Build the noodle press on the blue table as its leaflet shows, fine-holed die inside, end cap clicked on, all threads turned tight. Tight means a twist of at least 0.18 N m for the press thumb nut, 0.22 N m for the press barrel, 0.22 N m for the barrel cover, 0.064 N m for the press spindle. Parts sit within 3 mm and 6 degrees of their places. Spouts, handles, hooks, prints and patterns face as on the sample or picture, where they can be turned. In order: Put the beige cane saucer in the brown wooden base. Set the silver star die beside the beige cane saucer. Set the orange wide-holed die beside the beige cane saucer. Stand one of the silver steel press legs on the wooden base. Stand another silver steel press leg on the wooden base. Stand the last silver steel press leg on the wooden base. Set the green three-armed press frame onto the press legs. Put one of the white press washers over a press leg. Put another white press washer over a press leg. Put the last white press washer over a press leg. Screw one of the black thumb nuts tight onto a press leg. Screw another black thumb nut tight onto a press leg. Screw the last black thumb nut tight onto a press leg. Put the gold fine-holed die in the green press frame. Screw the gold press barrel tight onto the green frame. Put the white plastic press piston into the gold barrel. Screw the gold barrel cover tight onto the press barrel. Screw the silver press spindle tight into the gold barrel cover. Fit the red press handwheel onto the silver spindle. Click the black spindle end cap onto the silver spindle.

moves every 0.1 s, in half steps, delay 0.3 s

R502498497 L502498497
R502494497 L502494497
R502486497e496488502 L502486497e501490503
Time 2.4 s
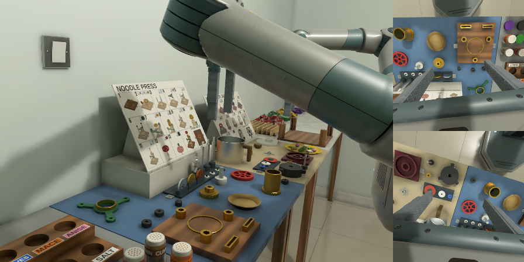C513 R592550556500600500462500407128e677482552 L518541466500600500462500407128e500488385

R501472498e496474502 L501472498e501476503
R501454498e496458502 L501456498e501460503
R502440497e496446499 L501440496e502448504
R501432496e496440499 L501434496e502442504
R501432496e496438499 L502432497e502440504
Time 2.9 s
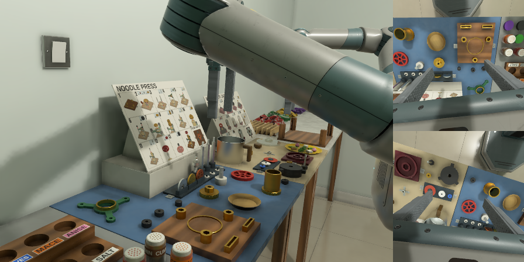C513 R592549556500600500462500407128e677481552 L518540466500600500462500407128e500487385

R502434497e494440501 L502436497e501442503
R501438498e496440502 L502438497e499444504
R501438498e496440502 L501438498e499444504
R501438498e496440502 L501438498e499442504
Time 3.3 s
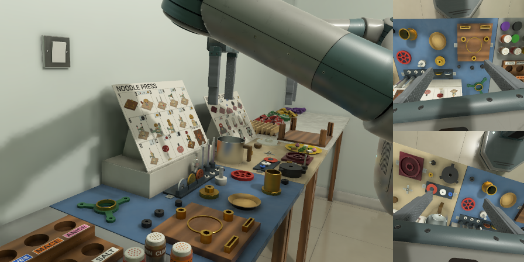C513 R592540556500600500462500407128e677472552 L518530466500600500462500407128e500478385

R502438497e496440502 L501440496e501442503
R502438497e496442502 L501440496e501442503
R502440497e496442502 L501440496e501444503
R502440497e496442502 L502440497e501444503
